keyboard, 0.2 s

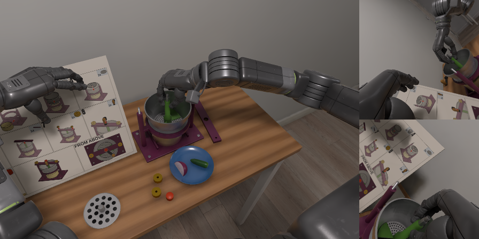R -22 501 513, -18 98 10, -84 -21 50, 7, tips 15 35 124, 24 58 126, 6 56 125, -10 43 55, -22 42 51. L -266 407 413, 18 87 46, -68 45 -58, 96, tips 15 12 123, 21 -106 124, 4 -106 125, -13 -107 122, -28 -104 102. Base. Camera 666, 2 75 67, 100 -2 0

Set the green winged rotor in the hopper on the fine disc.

R> x7 thumb 0 -3 1 index 0 2 1 middle 0 1 1
